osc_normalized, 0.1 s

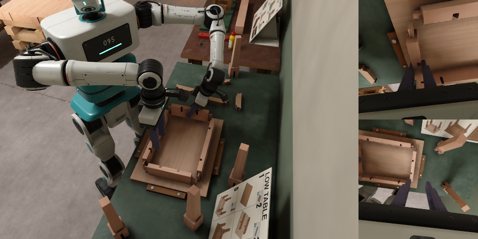R 539 -108 1092, 0 0 -100, 51 -86 0, 44. L 364 211 855, -36 -21 -91, 50 -87 0, 20. Base. Camera 989 -424 1765, -50 46 -73, 69 72 -3

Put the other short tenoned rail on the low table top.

[0.000, 0.000, 0.000, 0.000, 0.000, 0.000, 0.32, 0.000, 0.006, -0.021, 0.000, -0.001, 0.014, 1.00, 0.000, 0.000, 0.000]
